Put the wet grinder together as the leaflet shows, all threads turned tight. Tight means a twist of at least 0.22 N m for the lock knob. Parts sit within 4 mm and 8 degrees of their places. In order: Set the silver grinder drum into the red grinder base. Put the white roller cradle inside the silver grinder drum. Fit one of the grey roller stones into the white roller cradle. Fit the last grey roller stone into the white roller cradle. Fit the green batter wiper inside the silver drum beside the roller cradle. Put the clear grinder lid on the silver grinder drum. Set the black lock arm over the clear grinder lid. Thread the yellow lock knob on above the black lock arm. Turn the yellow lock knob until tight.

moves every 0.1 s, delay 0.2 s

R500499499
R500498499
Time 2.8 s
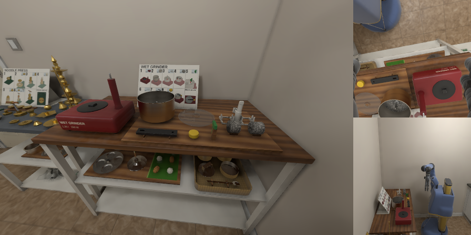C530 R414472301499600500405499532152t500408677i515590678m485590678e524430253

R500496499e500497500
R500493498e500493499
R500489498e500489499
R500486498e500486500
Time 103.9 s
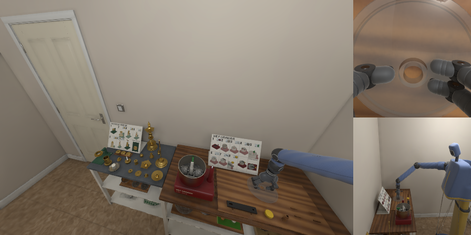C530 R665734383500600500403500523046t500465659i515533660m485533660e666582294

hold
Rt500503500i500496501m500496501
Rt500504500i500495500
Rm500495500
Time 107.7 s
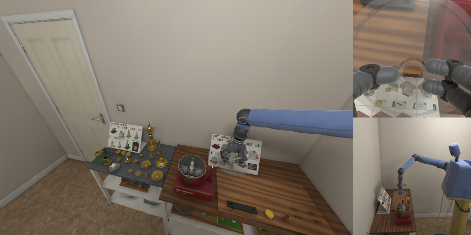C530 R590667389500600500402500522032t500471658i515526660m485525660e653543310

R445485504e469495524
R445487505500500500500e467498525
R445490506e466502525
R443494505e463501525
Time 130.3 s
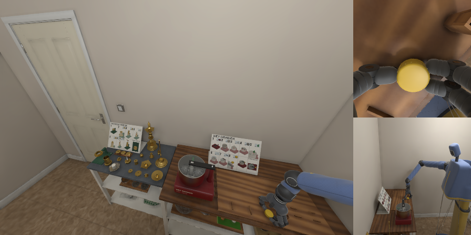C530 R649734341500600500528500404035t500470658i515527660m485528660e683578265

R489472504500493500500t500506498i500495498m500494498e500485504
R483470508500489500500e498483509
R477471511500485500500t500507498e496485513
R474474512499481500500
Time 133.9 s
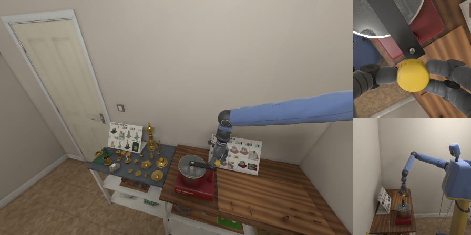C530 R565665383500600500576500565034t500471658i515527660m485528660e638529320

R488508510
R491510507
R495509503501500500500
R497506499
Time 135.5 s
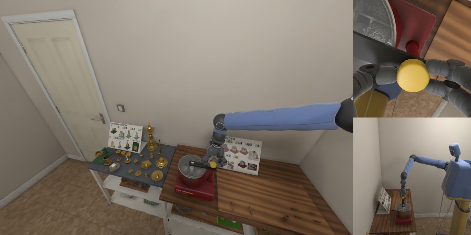C530 R561673387500600501600500500034t500471659i515527660m485528660e636541324

R499499501500553499500
R499498500500553499500e505515498
R499498500500553500500
R499499500501552499500
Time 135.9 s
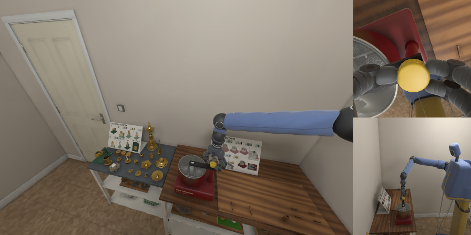C530 R561673387501600500573500432034t500471658i515527660m485528660e638549323

R499498500500551499500
R498498500500550499500
R498498500500551499500e503514499
R498498499500551499500
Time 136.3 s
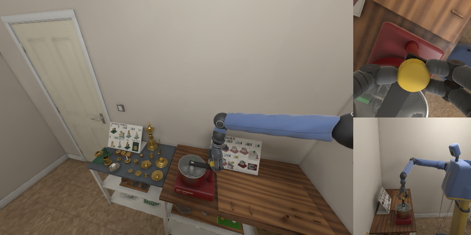C530 R561673387500600500517500401034t500471658i515527660m485528660e640555322

R498498499500551499500
R498498499500550499500
R498498499500550499500e502513498
R497498499500550499500
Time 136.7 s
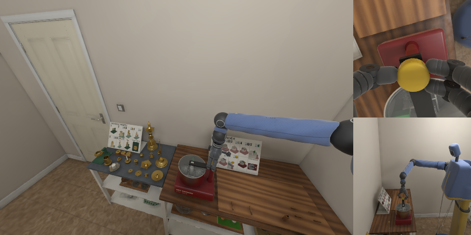C530 R561673386500600499440499420034t500471658i515527660m485528660e641560321

R497498499501549499500
R497498500501548499500e500502500
R498498500500548500500t500509496m500494498e499491502
R497498500500549500500
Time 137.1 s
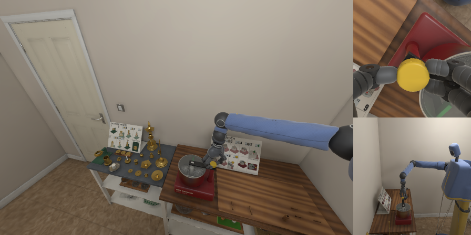C530 R561673386500600500402500478034t500470659i515526660m485528660e642565320

R497498500500550500500
R497498500500549499500e501509498
R497498500500547499500e497492503
R497498500500547499500e498490502
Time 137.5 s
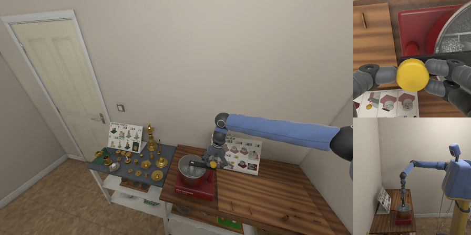C530 R561673386499600500412499547034t500470659i515526660m485527660e643566320

R497498500500549499500
R497498500500550500500
R497498500500551500500
R497498500500546499500e500511499
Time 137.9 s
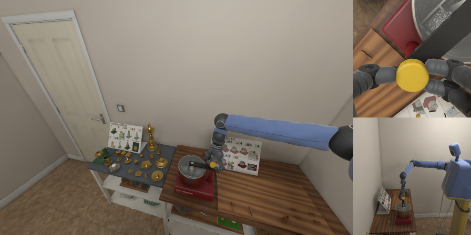C530 R561674386500600500461500592034t500470659i515526660m485527660e642565320

R497498500500528499500
R497498500500511499500
R497498500500502500500
hold
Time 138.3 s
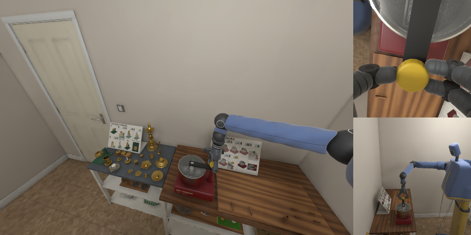C530 R561674386500600500512500599034t500470659i515526660m485527660e642570320

Rt500507497i500496499m500496499
R497498500500498500500t500502499i500499500m500499500e498493503
R497498500500497500500t500499500i500501500m500501500e498486503
R498498499500493500500t500498500i500502500m500502500e498486503
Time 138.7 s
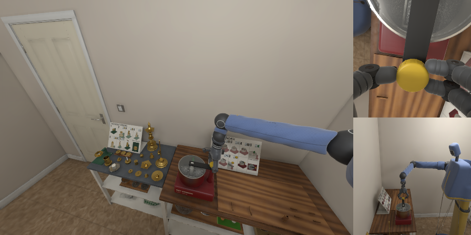C530 R561674386499600500513500599034t500470659i515526660m485528660e643570320

R498498500500486500500t500497500i500503500m500503500e499495501
R499499499500471500500t500497500i500504500m500503500
R500499499500457500500m500503500
R500498499500450500500t500498500m500501500
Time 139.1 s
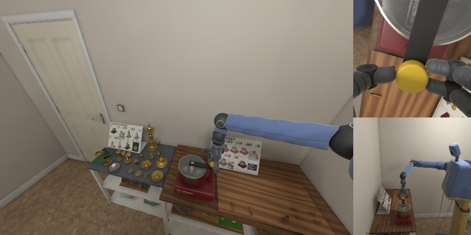C530 R560674386499600500498500600040t500467659i515528660m485530660e642565321

R499498500500449501500t500500499i500502500
R499498500500449501500t500501500e497485501
R499499499500449500500
R498498499500449500500
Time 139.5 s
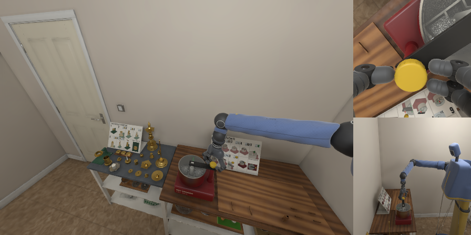C530 R561673386499600500433499574044t500465658i515531660m485532660e642562321

R498497500500449500500
R498499499500449500500e496487503
R499499499499449500500
R499498500500449501500e496484502
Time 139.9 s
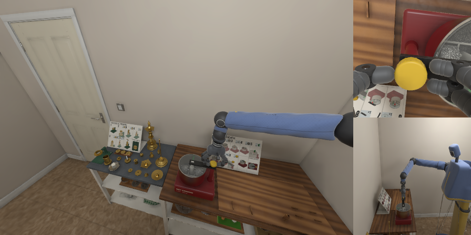C530 R561671386500600500402500519044t500465659i515532660m485532660e641553322

R499500499500449501500
R499498499500449501500t500501499
R499498499500449500500e494485503
R499499499500449500500
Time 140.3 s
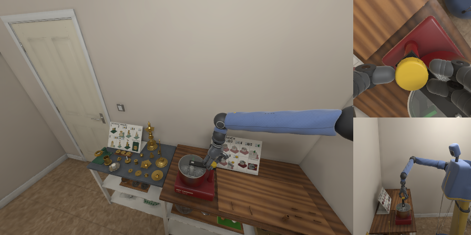C530 R561673386500600499420499440044t500466659i515532660m485532660e639548323

R498498500500449500500
R498498500500449500500e492484503
R499498499500449501500
R499498499500449501500t500500501
